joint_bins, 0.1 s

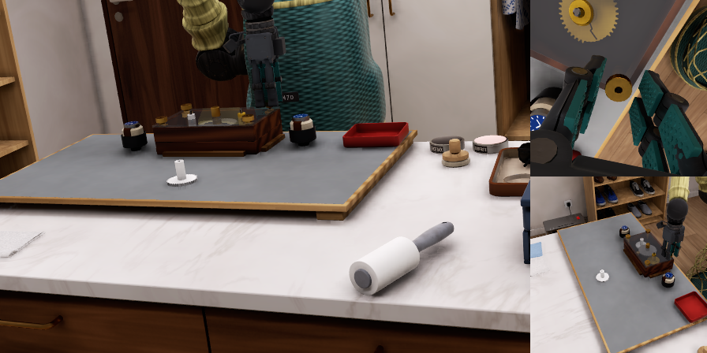R joints 151 4 40 102 -25 -59 137, 650 74 126, 1 0 -100, -100 -2 -1, 36. Torso joints 449. Camera 2530 615 540, -91 -28 -29, -25 96 -13

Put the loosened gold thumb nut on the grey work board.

129 126 126 127 132 127 142 28 127
